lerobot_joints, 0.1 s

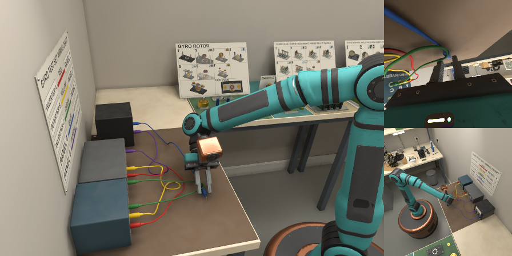R joints 26 4 120 42 91 -136, 553 -72 24, -10 78 -61, -99 -12 0, 22. Base. Camera 638 604 663, -4 -86 -51, -100 3 4
{"j1.pos": 25.7, "j2.pos": 3.9, "j3.pos": 119.6, "j4.pos": 41.7, "j5.pos": 91.0, "j6.pos": -135.7, "grip.pos": 20, "forward.pos": 0.0, "left.pos": 0.0, "turn_left.pos": 0.0}

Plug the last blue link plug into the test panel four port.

{"j1.pos": 25.7, "j2.pos": 4.3, "j3.pos": 120.1, "j4.pos": 41.6, "j5.pos": 90.2, "j6.pos": -136.3, "grip.pos": 20, "forward.pos": 0.0, "left.pos": 0.1, "turn_left.pos": 0.0}
